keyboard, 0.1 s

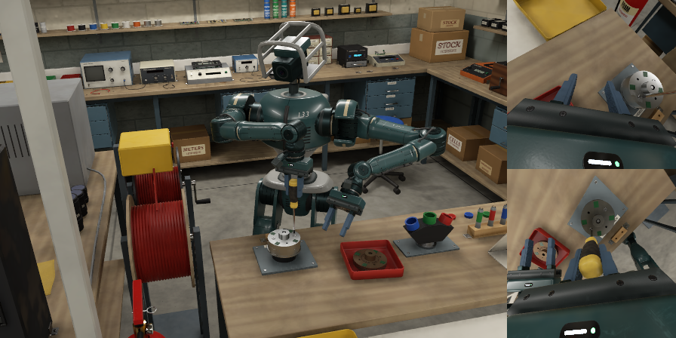R 108 711 1370, 0 100 0, -87 0 49, 29. L 228 808 1291, -45 70 -55, -77 0 63, 52. Base. Camera 962, -1 42 91, 100 3 0

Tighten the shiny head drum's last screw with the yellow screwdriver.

R> f3 q5 x29
